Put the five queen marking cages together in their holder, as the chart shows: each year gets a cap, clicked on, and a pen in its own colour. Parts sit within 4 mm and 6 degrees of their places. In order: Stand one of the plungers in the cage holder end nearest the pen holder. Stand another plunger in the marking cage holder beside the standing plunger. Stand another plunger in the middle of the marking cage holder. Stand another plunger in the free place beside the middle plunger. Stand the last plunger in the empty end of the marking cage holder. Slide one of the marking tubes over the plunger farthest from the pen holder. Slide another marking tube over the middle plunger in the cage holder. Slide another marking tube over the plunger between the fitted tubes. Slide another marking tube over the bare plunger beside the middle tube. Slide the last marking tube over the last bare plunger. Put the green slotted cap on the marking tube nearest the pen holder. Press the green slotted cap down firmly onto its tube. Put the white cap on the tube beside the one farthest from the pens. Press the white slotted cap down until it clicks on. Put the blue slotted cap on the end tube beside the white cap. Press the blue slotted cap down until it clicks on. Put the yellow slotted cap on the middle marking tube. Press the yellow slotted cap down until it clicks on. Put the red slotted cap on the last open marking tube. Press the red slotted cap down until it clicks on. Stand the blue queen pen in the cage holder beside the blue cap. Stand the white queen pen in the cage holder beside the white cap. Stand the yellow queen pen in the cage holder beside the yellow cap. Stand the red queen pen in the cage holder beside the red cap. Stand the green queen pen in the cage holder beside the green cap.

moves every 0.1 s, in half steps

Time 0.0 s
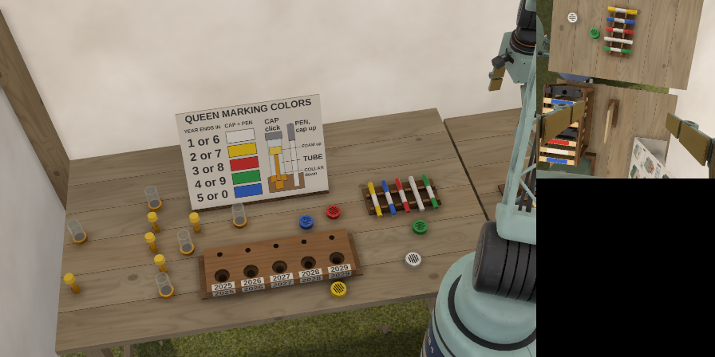C550 R644821574500600500486500599176e627636514

hold
R498500500
R496500499 B498500500
R491500498 B496500500
R489500498 B494500500
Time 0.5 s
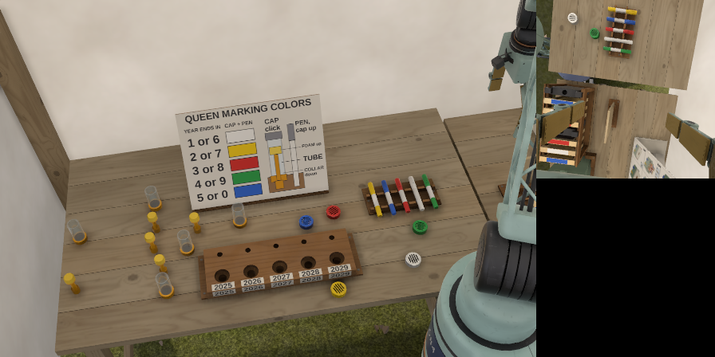C550 R644821573500600500486500599176e627636514

R485500499 B493500500
R483500497 B491500500
R481500498 B490500500
R477500498 B488500500
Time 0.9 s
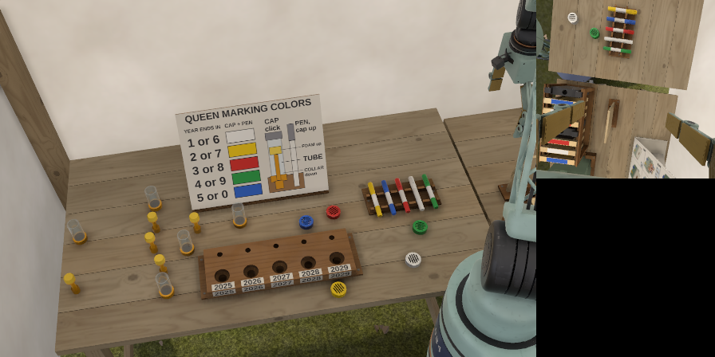C550 R644821574500600500486500599176e628635514

R473500497 B487500500
R473500495 B486500500
R470500494 B485500500
R468500494 B484500500
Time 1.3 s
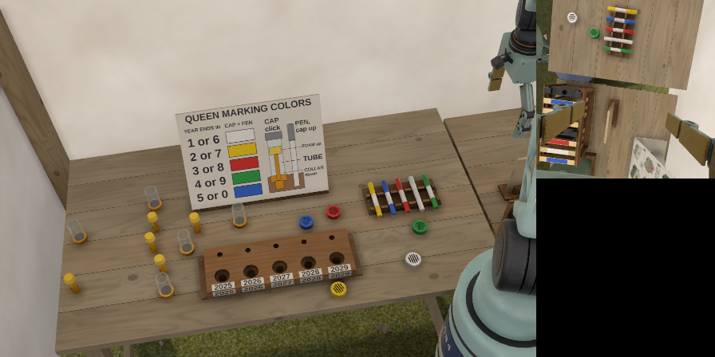C550 R644821573500600500486500599176e630635515

R469500496 B483500500
R467500496 B483500500
R467500496 B483500501
R466500494 B483500501
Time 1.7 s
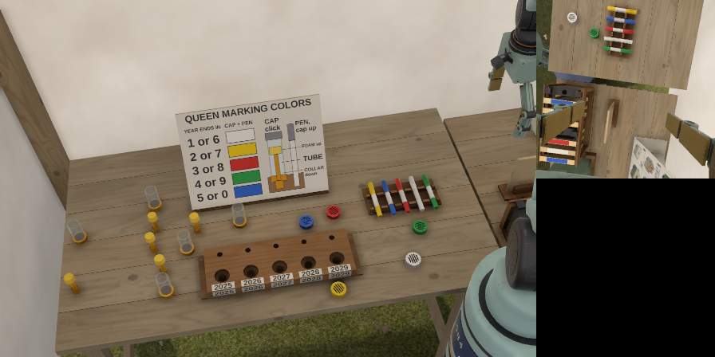C550 R644821574501600500486500599176e633634516

R466500494 B483500500
R468500494 B483500500
R471500496 B484500500
R471500496 B485500500
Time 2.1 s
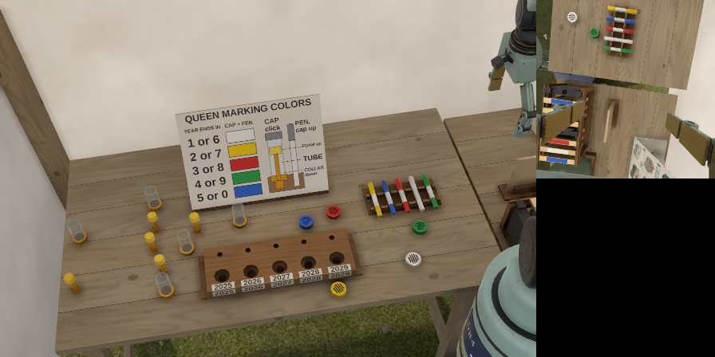C550 R644821574501600500486500599176e636633517

R471500496 B486500500
R475500497 B487500500
R479500496 B489500500
R481500498 B490500500
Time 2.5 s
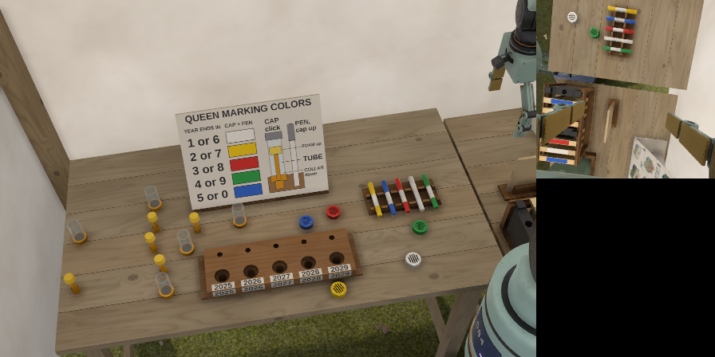C550 R644821574500600500486500599176e638633517

R483500497 B492500500
R487500498 B493500500
R489500498 B495500500
B496500500
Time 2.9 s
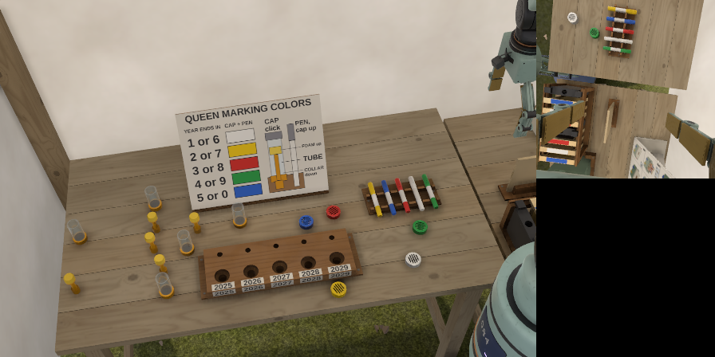C550 R644821574500600500486500599176e639633518

R496500499
hold
hold
hold
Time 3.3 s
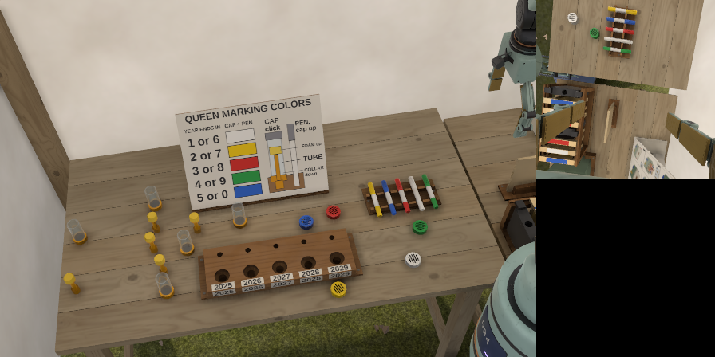C550 R644821574500600500486500599176e639633518

hold
R487496496500500500460
R470492494500500500460
R440494485500502500460
R415498480500504500500
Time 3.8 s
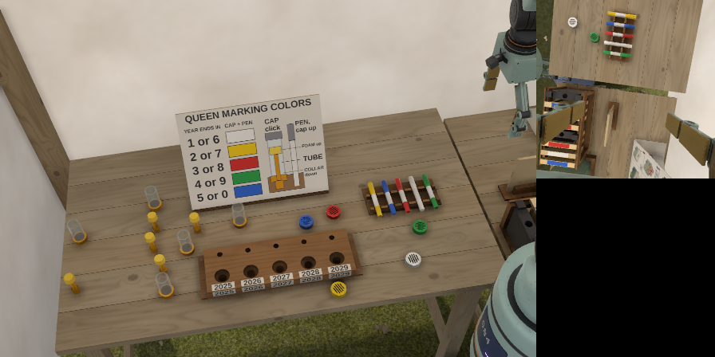C550 R638820572500600500487500599176e635631516

R395502476500506502500
R389504473498506502500
R387506474499508504460
R387508474499510506460
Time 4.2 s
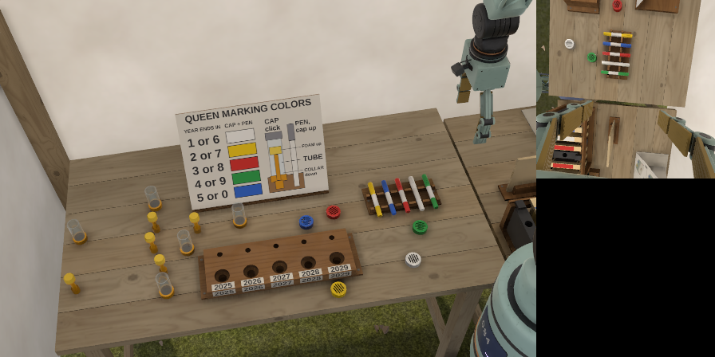C550 R616821567501600500492500600142e620630515

R387508474499510506460
R389508473499510506460
R387508474499510506460
R389508473499510506460
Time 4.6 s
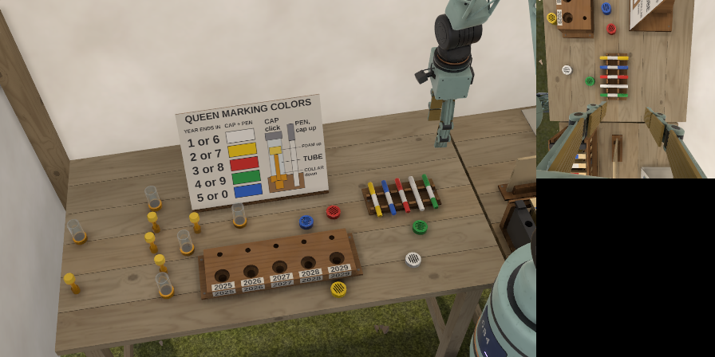C550 R595822563501600501499499600091e606631512

R387508474499510506464
R387508474499512506500
R389506473500512508500
R387506474500510508500
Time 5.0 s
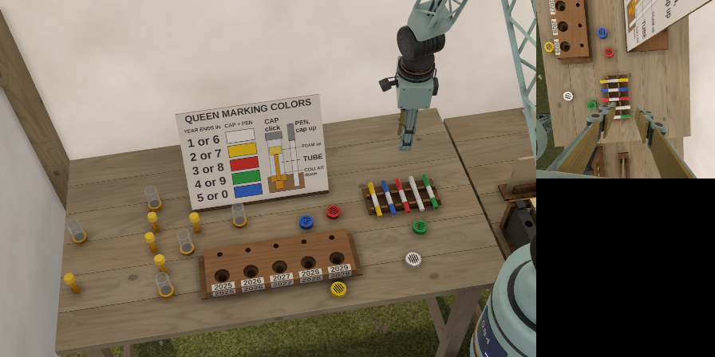C550 R572824557500600502507499600048e591632509

R387508474499510506500
R387508474497510507500
R387508474497510507500
R387508476499510506500
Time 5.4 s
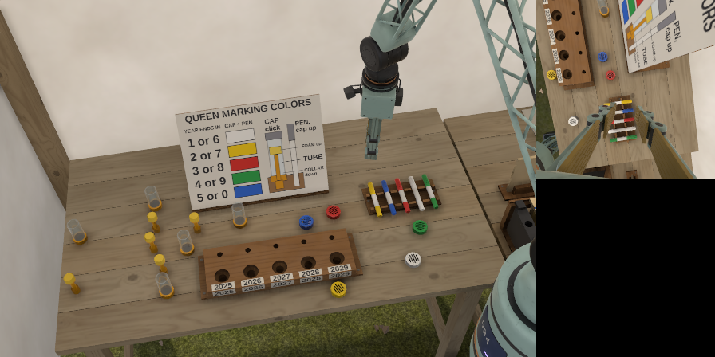C550 R546825551498600502516499599048e576635505

R387508474499510506500
R387508476499510506500
R387508476499512506500
R385506474499512506500
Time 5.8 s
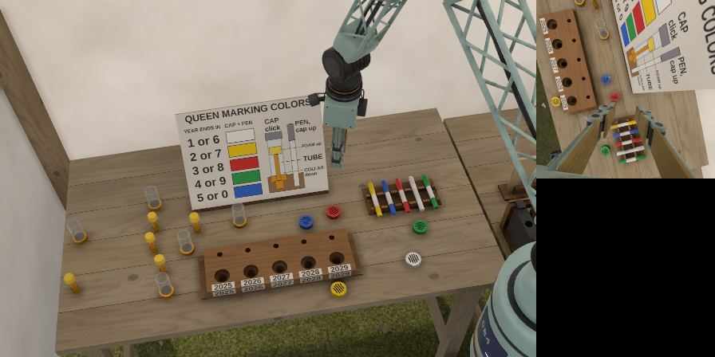C550 R522827546497600502524499597048e562639501

R387506474499510506500
R387508476500510508500
R387508476500510508500
R385508474499510506500
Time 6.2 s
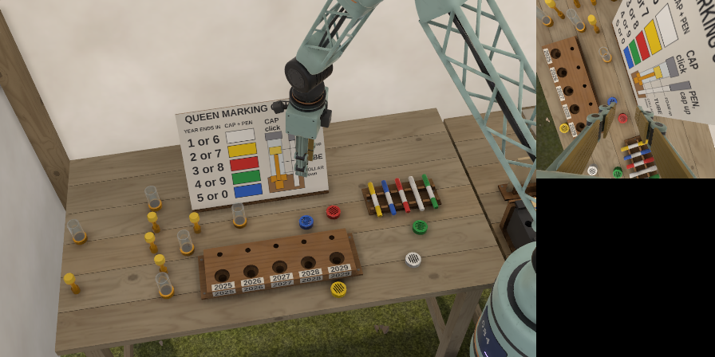C550 R502828542496600503530499595048e549644496

R385508474499510506500
R385508476499510506500
R387508476501510506500
R387508476501510506500
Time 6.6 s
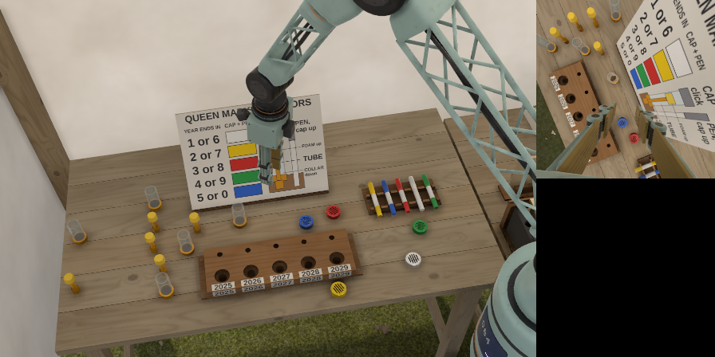C550 R476830536495600503538499592048e537651491

R387510474501510506500
R391510475499508506500
R404512478
R422512485
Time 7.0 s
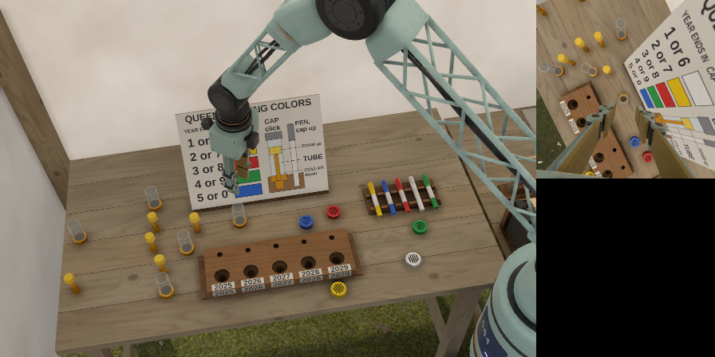C550 R456831531495600504543499590048e525659486

R447512490
R468510494
R489508498501502504500
hold
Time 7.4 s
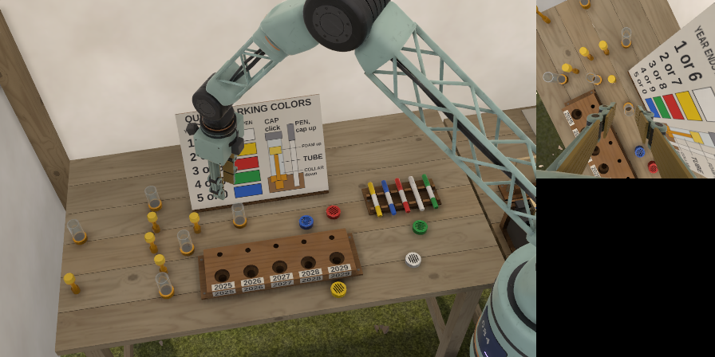C550 R446834529494600504544499590048e520663485

hold
hold
R490500500
R477504496
